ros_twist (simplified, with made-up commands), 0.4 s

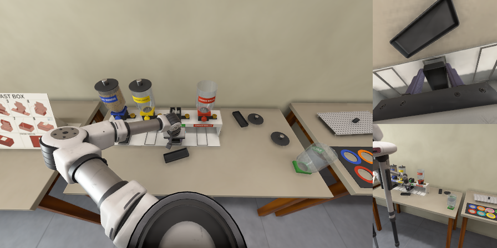R 721 67 55, 25 0 -97, 0 100 0, 52. Base. Head 1 49. Camera 248 1 731, 66 1 -75, 1 -100 0

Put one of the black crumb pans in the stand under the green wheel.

twist: {linear: {x: 0.015, y: 0.001, z: -0.006}, angular: {x: -0.01, y: -0.01, z: 0.00}}
gripper: {position: 0.048}
cmd_vel: {linear: {x: 0.000, y: 0.000}, angular: {z: 0.000}}
head: {pan: 0.00, tilt: 0.00}
